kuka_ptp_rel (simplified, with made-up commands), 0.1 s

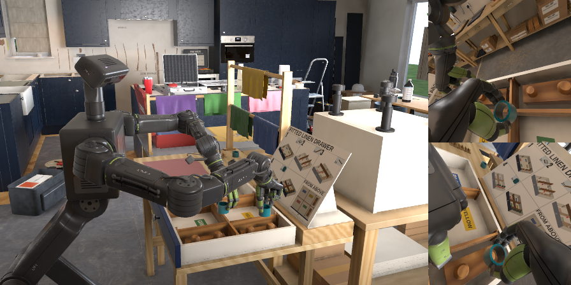R joints 79 36 -77 78 87 -58 -12, 595 -125 131, 0 0 -100, 63 77 0, 35, tips 15 20 124, 24 70 126, 6 70 125, -10 43 56, -22 42 51. L joints 88 17 -94 101 64 -56 41, 457 -85 130, 0 0 -100, -64 77 0, 35, tips 15 -21 124, 24 -71 125, 6 -69 125, -10 -43 56, -22 -42 51. Torso joints 376. Base. Camera 265 -1293 717, 12 95 -28, 99 -13 0

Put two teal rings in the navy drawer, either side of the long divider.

R: PTP_REL {A1 -0.07, A2 -1.71, A3 0.84, A4 -3.70, A5 2.30, A6 -1.32, A7 -5.73}
R: GRIP(20.2)
L: PTP_REL {A1 -0.37, A2 -2.30, A3 0.26, A4 -1.54, A5 0.69, A6 0.45, A7 -1.62}
L: GRIP(19.5)
